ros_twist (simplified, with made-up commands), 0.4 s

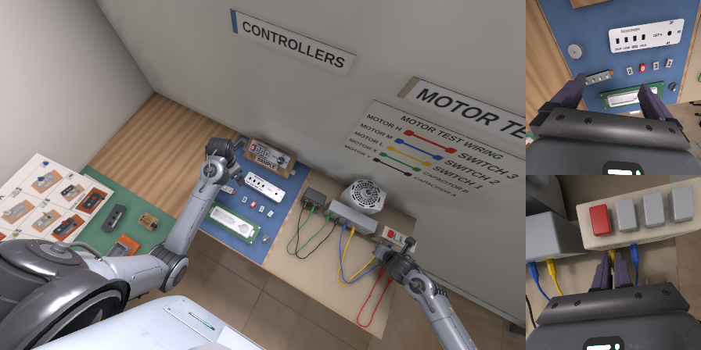R 463 -383 52, 43 -1 -90, -1 -100 0, 11. L 417 273 179, 2 -6 -100, -37 -93 5, 94. Base. Camera 208 26 958, 31 17 -93, 47 -88 0

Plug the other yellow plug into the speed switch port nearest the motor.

right_twist: {linear: {x: 0.029, y: 0.000, z: 0.007}, angular: {x: -0.01, y: -0.05, z: 0.00}}
right_gripper: {position: 0.000}
left_twist: {linear: {x: 0.000, y: 0.000, z: 0.000}, angular: {x: 0.00, y: 0.00, z: 0.00}}
left_gripper: {position: 0.094}
cmd_vel: {linear: {x: 0.000, y: 0.000}, angular: {z: 0.000}}
